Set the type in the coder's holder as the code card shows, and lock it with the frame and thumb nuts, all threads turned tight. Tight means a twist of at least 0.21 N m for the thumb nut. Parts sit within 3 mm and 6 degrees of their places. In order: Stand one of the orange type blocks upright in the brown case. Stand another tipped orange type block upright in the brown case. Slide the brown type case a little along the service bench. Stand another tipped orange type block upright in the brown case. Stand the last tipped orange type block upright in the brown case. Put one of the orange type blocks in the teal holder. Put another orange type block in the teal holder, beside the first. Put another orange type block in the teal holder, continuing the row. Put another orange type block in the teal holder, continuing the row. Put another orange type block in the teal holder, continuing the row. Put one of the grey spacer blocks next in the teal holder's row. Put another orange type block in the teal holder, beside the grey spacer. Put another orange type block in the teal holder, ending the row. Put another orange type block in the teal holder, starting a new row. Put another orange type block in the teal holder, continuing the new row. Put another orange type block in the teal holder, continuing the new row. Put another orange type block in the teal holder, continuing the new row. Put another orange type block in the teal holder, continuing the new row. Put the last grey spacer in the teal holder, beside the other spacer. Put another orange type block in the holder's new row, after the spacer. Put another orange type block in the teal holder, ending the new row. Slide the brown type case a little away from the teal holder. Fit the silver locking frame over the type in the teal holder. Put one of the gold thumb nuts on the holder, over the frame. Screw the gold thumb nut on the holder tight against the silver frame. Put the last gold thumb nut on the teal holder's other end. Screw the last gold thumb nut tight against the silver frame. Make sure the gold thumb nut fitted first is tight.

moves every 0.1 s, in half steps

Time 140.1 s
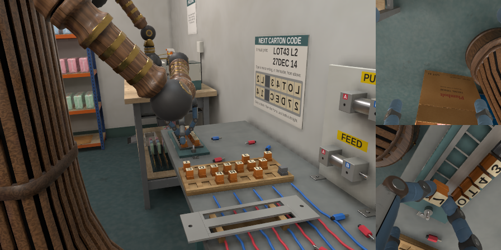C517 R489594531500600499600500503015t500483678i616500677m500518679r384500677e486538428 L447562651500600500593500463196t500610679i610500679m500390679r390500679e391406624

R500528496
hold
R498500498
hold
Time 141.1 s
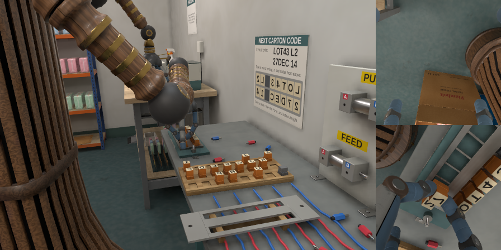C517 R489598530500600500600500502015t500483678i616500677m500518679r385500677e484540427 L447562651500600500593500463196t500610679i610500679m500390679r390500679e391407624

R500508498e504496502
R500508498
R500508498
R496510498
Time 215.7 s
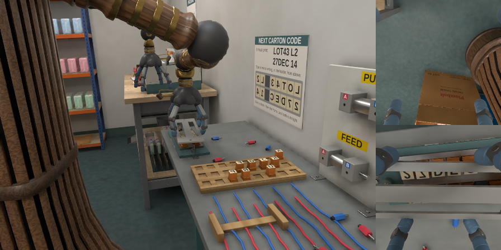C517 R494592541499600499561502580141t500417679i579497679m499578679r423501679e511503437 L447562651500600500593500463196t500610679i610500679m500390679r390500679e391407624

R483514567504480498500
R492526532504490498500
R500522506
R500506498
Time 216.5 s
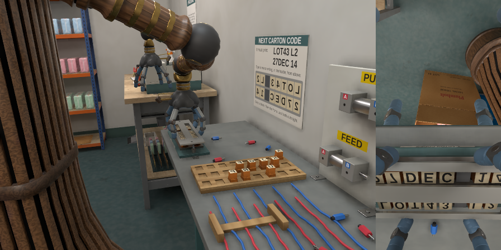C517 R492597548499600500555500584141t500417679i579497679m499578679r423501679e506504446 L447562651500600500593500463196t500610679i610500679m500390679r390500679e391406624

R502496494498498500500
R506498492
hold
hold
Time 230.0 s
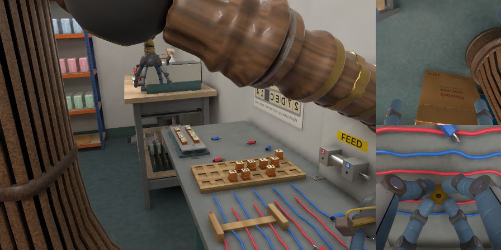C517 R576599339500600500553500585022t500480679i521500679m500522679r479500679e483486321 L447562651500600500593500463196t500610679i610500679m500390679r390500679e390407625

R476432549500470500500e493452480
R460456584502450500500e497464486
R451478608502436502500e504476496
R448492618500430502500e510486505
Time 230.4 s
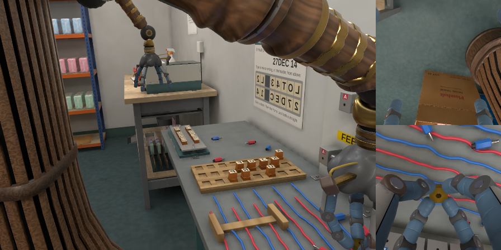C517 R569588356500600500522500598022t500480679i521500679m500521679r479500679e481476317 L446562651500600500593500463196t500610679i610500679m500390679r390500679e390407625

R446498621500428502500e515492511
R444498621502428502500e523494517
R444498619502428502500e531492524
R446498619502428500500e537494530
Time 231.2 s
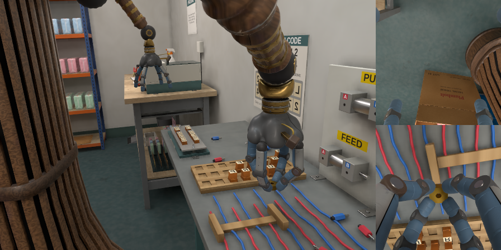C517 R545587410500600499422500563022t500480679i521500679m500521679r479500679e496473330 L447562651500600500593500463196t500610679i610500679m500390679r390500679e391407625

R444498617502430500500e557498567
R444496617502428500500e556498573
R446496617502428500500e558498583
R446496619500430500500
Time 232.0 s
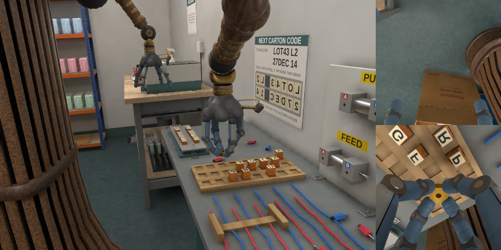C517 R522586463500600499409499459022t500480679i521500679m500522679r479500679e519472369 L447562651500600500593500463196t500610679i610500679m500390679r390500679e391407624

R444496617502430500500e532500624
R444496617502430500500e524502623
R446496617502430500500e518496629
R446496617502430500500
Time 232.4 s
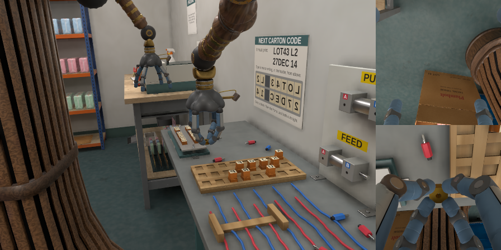C517 R510586490500600499443499418022t500480679i521500679m500522679r479500679e525472397 L447562651500600500593500463196t500610679i610500679m500390679r390500679e391407624

R448496612502434500500
R451500600502440500500
R467512566502458500500
R482524533502480500500i488501494r511499495
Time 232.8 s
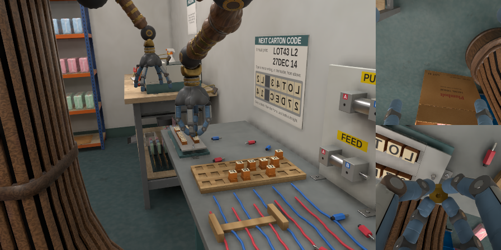C517 R500587512500600499484499401022t500480679i521500679m500521679r479500679e524473420 L447562652500600500593500463196t500610679i610500679m500390679r390500679e391406624

R494520508502494500500
R498508498e498504510
Re500496506
R498498498
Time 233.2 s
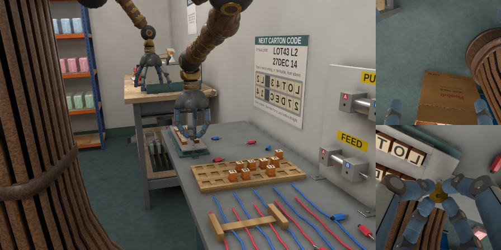C517 R500590513500600499487499401022t500480679i521500679m500522679r479500679e524474422 L447562651500600500593500463196t500610679i610500679m500390679r390500679e391406624

hold
hold
hold
hold
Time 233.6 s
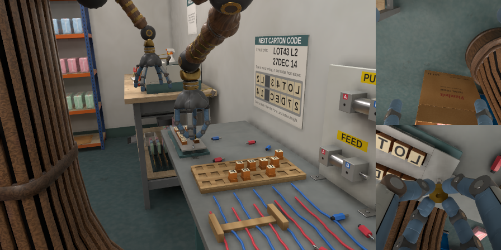C517 R500590513500600500487500401022t500480679i521500679m500522679r479500679e524474422 L447562651500600500593500463196t500610679i610500679m500390679r390500679e391407624

R498498496
R498496496
hold
R498498498
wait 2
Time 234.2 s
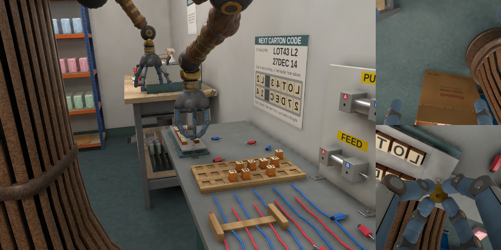C517 R500590513500600500487500401022t500480679i521500679m500522679r479500679e524474422 L447562651500600500593500463196t500610679i610500679m500390679r390500679e391406624

R498500498
R498506498
R498510498
R498510498
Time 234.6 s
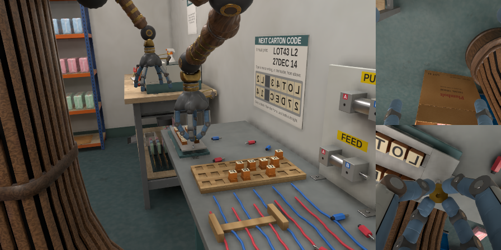C517 R500592513500600499487499401022t500480679i521500679m500522679r479500679e524475422 L447562651500600500593500463196t500610679i610500679m500390679r390500679e391406624

R498508498
R498508498
R496510500
R496510500
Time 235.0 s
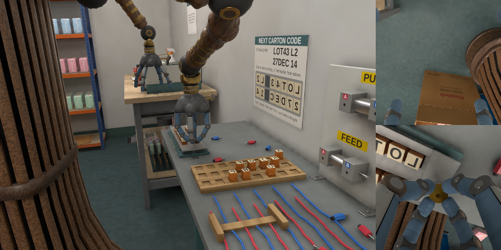C517 R500594513500600499487499401022t500480679i521500679m500522679r479500679e523477422 L447562651500600500593500463196t500610679i610500679m500390679r390500679e391406624

R498510498
R498508498
R498508498
R498510498
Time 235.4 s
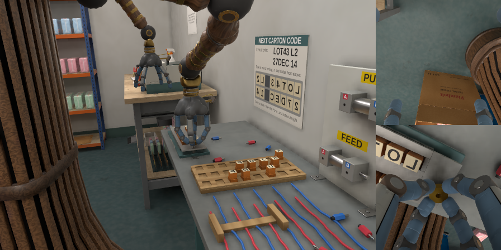C517 R500597513500600500487499401022t500480679i521500679m500522679r479500679e523479423 L447562651500600500593500463196t500610679i610500679m500390679r390500679e391406624

R498510498
R498508498
R498508498
hold
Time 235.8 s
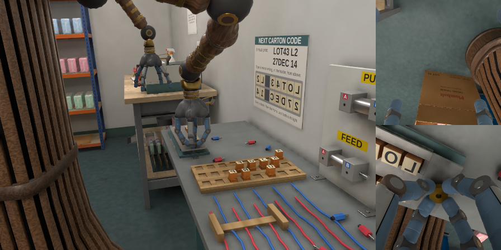C517 R500599513500600500487500401022t500480679i521501679m500522679r479500679e522480423 L447562651500600500593500463196t500610679i610500679m500390679r390500679e391406624

R498498498
hold
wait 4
R498498498500540500500
R498498498500582498500
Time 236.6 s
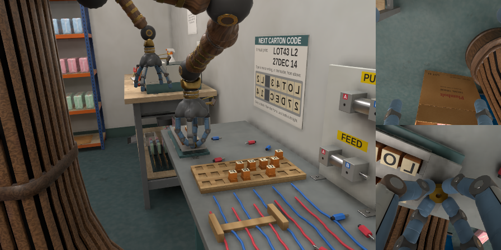C517 R500599513500600499475499403022t500480679i521500679m500522679r479500679e522481422 L447562651500600500593500463196t500610679i610500679m500390679r390500679e391407624

R498498498500596498500e493532490
R498498498500598500500
R498498500500598500500i488502493m499488493e491534490
R498498500500596498500
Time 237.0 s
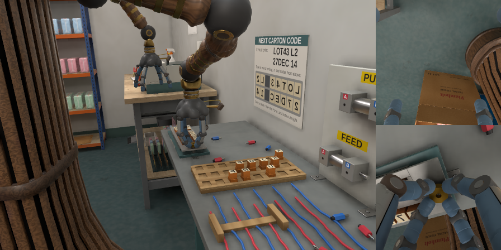C517 R500599513500600499415499447022t500480679i521500679m500522679r479500679e520489418 L447562651500600500593500463196t500610679i610500679m500390679r390500679e391406624

R496498500500596498500
R496498500500598500500e489536489
R498498500500596500500
R498498500500596498500
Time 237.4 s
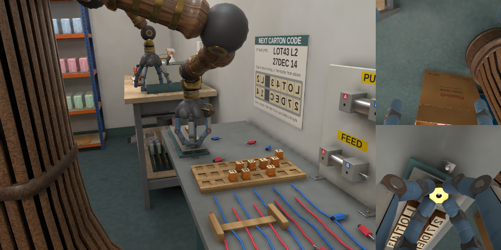C517 R500599513500600499402500518022t500480679i521501679m500522678r479500679e518497415 L447562651500600500593500463196t500610679i610500679m500390679r390500679e391407624

R496498500500600498500e480544491
R496498500500602500500
R498498500500600500500
R498498500500600498500e476544493
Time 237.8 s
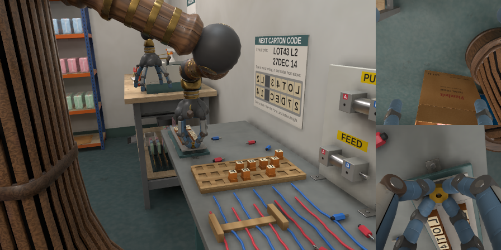C517 R500599512499600499442500581022t500480679i521500679m500522678r479500679e513508411 L447562651500600500593500463196t500610679i610500679m500390679r390500679e391407624

R498498500500602498500
R498498500500602500500e472548495
R498498500502602500500m498488495r510498495
R498498500500604498500
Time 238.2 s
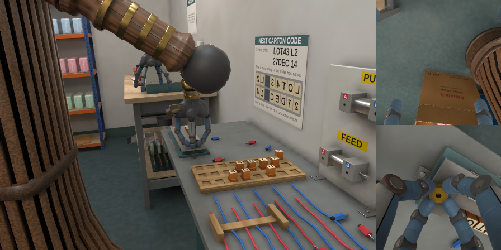C517 R500599512499600500517501599022t500480679i521500679m500521678r479500679e506519409 L447562651500600500593500463196t500610679i610500679m500390679r390500679e391407624

R498496500500604498500e462548502
R498498500500606498500
R498498500500606498500e458548504
R498498500500606498500
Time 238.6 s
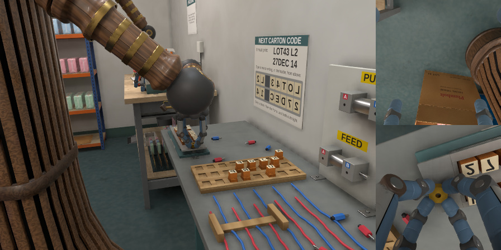C517 R500599513499600500583501556022t500479679i521500678m499521679r479499679e497530409 L447562651500600500593500463196t500610679i610500679m500390679r390500679e391407624

R498498500500606498500
R498498498500608498500e449546511
R498498498500608498500i489501494r511500494
R498498498500610498500e447542517
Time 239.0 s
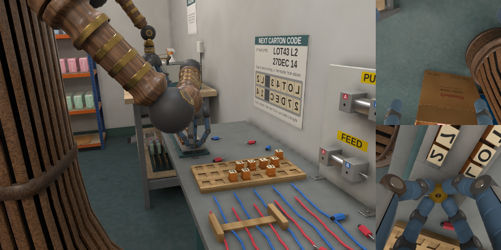C517 R500599513499600500597501477022t500479679i520500678m499521679r479499679e485541410 L447562651500600500593500463196t500610679i610500679m500390679r390500679e391407624

R498496498500610498500
R498496500500610498500e447536523
R498498500500610498500i489501495m500489494
R498498498500582498500t500504498i495500498m500495497r505500497e465518518
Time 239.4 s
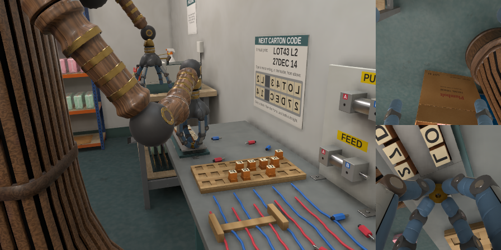C517 R500599513499600500546500411022t500480679i520500678m499521679r479500679e472550414 L447562651500600500593500463196t500610679i610500679m500390679r390500679e391407624

R498498498500536498500t500499500i500499500m500499500r500499500
Rt500499500i501500500m500501500r499500500
Rt500498500i502500500m500501500r498500500
R498498498500468498500t500498500m500502500r498500500
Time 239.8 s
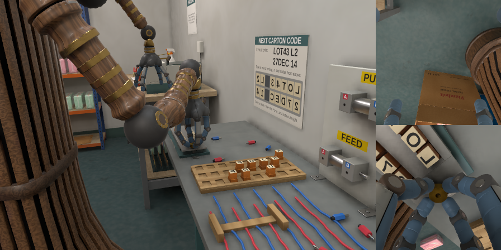C517 R500599513500600500531500405026t500478679i522500679m500523679r477500679e470551415 L447562651500600500593500463196t500610679i610500679m500390679r390500679e391407625

R498498500500424500500t500497500i503500500m500503500r497500500e541478490
R498498500500396500500t500497500i503500500m500504500r497500500
R498498498500388500500e561460485
R498498496500390502500t500498500
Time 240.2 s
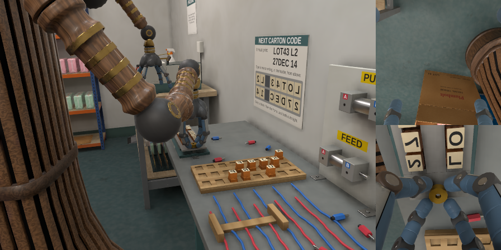C517 R500599513501600500586499448033t500474679i525500679m500526679r474500679e480545412 L447562651500600500593500463196t500610679i610500679m500390679r390500679e391407624

R500498496500390502500i501500500e563452487
R498498498502390502500
R498496498500392502500i501500500e556446495
R498496498500394502500
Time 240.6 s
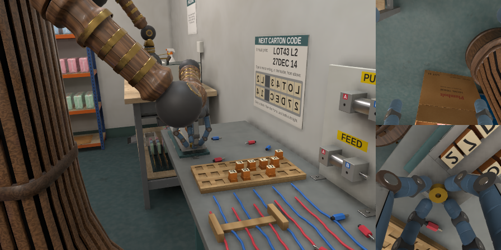C517 R500599513501600500596500530035t500473679i526500679m500527679r473500679e493534409 L447562651500600500593500463196t500610679i610500679m500390679r390500679e391407624

R500498500500396502500e552444503
R498498498500396502500
R498496498500394502500
R498498498500394502500e542444510
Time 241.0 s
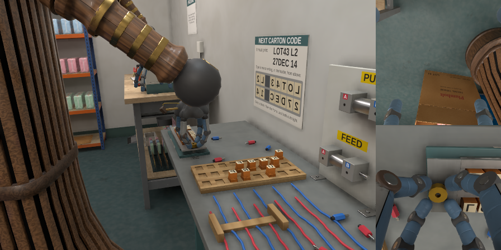C517 R500599513500600500544500590035t500473679i527500679m500527679r473500679e503523409 L447562651500600500593500463196t500610679i610500679m500390679r390500679e391407624

R500498498500396502500
R498498498500398502500
R498498498500400502500e531448516
R498498498500400502500
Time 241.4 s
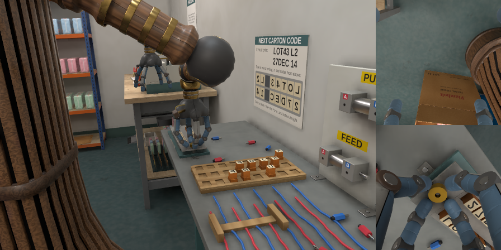C517 R500599513500600499467501594035t500473679i527500679m500527679r473500679e511511411 L447562651500600500593500463196t500610679i610500679m500390679r390500679e391406624

R500496498500400500500
R498498498502398500500e523454517
R498498498502398502500
R498498498500402502500
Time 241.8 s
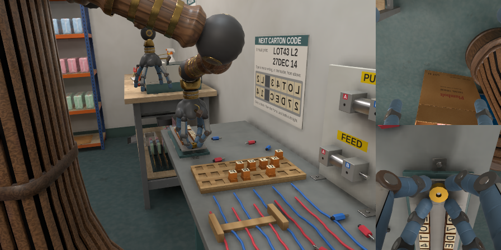C517 R500599513500600500410500544035t500473679i527500679m500527679r473500679e516501414 L447562651500600500593500463196t500610679i610500679m500390679r390500679e391407624

R498498498500404500500e517456523
R498498498500402500500
R498496498500402500500
R498498498500404502500e511462519
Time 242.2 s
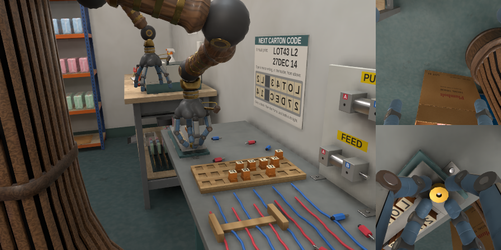C517 R500599513500600499404500470035t500473679i527500679m500527679r473500679e520492418 L447562651500600500593500463196t500610679i610500679m500390679r390500679e391407624

R498498498500404502500
R498498498502404500500
R498500498502404500500e507466516
R498500498500404500500
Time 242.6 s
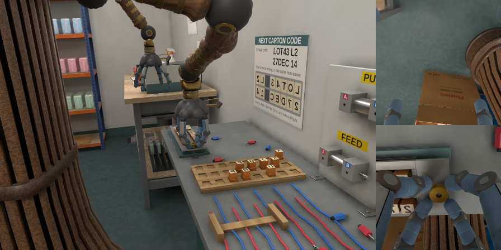C517 R500599513500600500450500414035t500473679i527500679m500527679r473500679e522484421 L447562651500600500593500463196t500610679i610500679m500390679r390500679e391407624

R500496500500416500500
R498498498500454502500
R498498498500486500500
hold
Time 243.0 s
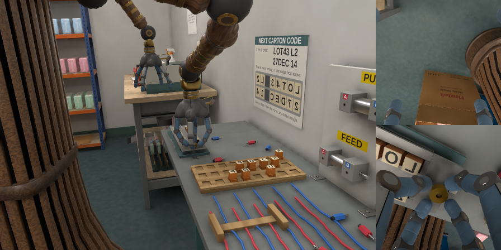C517 R500599513500600499487499401035t500473679i527500679m500527679r473500679e522480423 L447562651500600500593500463196t500610679i610500679m500390679r390500679e391407624

hold
Rt500505500i496500500m500495500r504500500
Rt500506500i495500500m500494500r505500500
R498498496t500506500i495500500m500494500r506500500
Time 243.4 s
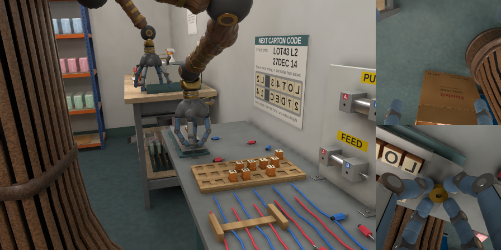C517 R500599513500600499487499401027t500478679i523500679m500524680r476500679e522480423 L447562651500600500593500463196t500610679i610500679m500390679r390500679e391406624

Rt500506500i494500500m500498499r506500500
R498500498t500503498i497500498m500495497r503501498
Rt500506496i493500495m500491495r507501495
Rt500508495i489500493m500486493r512500493
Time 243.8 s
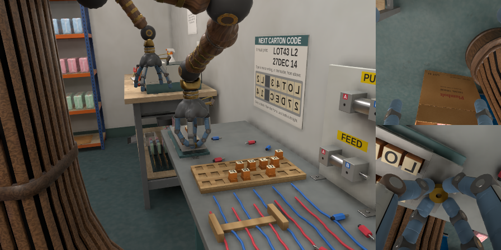C517 R500599513500600499487500401025t500479679i522500678m500523679r478500679e522480423 L447562651500600500593500463196t500610679i610500679m500390679r390500679e391407624

Rt500509495i488500494m500486493
Rr512500494
Rm500487494
R498498498500512500500i489501495
R498498498500550500500e496516496
R498498498502584500500
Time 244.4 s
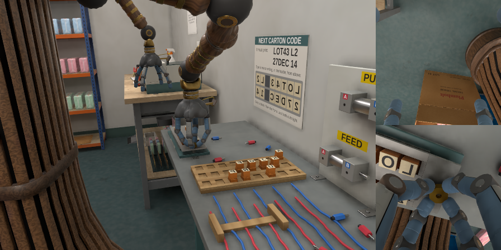C517 R500599513500600499471499404024t500479679i522500678m500522679r478500679e522482422 L447562651500600500593500463196t500610679i610500679m500390679r390500679e391406624

R498498498502596498500e495528486
R496498498500596498500
R498498498500596500500
R498498498500598500500e489538487
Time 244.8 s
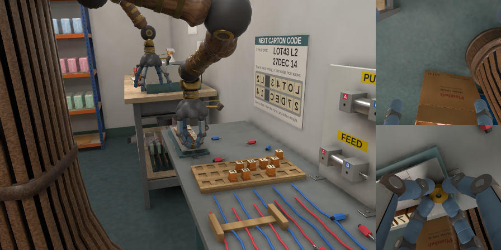C517 R500599513500600500414500449024t500479679i522500679m500522679r478500679e520489418 L447562651500600500593500463196t500610679i610500679m500390679r390500679e391406624

R496498498500598498500
R496498498500596498500
R496498498500596498500e487538489
R498498498500598498500
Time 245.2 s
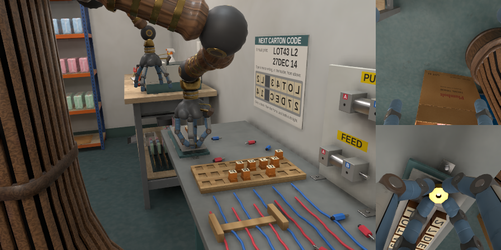C517 R500599512501600499402501522024t500479679i522500679m500522679r478499679e518498415 L447562651500600500593500463196t500610679i610500679m500390679r390500679e391407624

R498498500500600498500e482540491
R498496500502600498500
R498496498502600498500
R498498498500602500500e474546495
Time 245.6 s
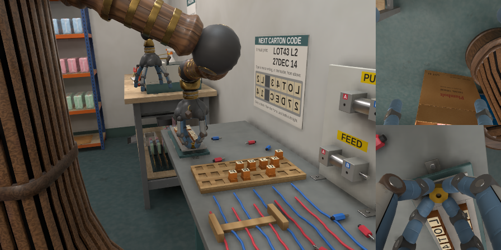C517 R500599512501600499445501583024t500479679i522499679m500522679r478499679e513508411 L447562651500600500593500463196t500610679i610500679m500390679r390500679e391407624

R498498500500602500500
R498498500500602498500
R498496500500602498500e468550498
R498496500500604498500
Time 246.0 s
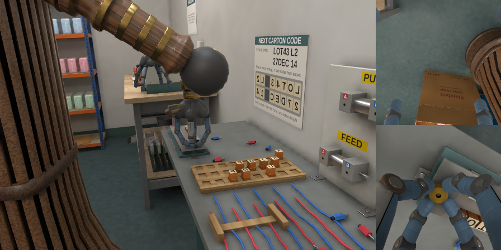C517 R500599512500600499520501598024t500479679i522499679m500522679r478499679e506519409 L447562651500600500593500463196t500610679i610500679m500390679r390500679e391407624

R498496500500606498500e462550502
R498496498500606498500
R498496498500606498500e456548506
R498496500500608498500
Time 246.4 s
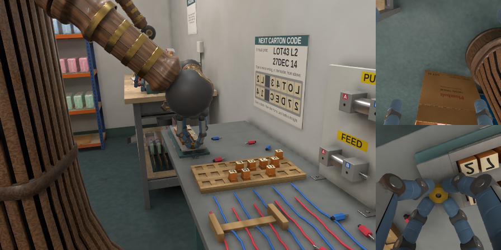C517 R500599513499600499585501552024t500479679i522499679m500522679r478499679e496531409 L447562651500600500593500463196t500610679i610500679m500390679r390500679e391407624

R498496500500610498500e449548511
R498496498500610498500
R498496498500610496500e447544517
R498496498500610496500
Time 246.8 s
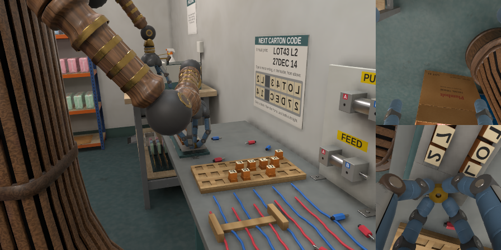C517 R500599513499600499595501470024t500479679i521499679m500522679r478499679e484542411 L447562651500600500593500463196t500610679i610500679m500390679r390500679e391407624

R498496498500610498500e447538521
R498496498500610498500
R498496498500606498500t500507496i491502495m499490495r509500495e455526524
R498496498500568498500t500503498i496501498m500496498r504500498
